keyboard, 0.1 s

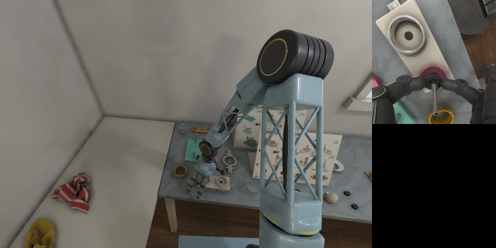R 104 864 482, -3 100 -5, -61 -6 -79, 27, tips 0 -28 157, 30 102 173, 0 23 159, -30 105 172. Base. Camera 1736, 0 68 73, 100 0 0

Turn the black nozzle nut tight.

> e11 x15
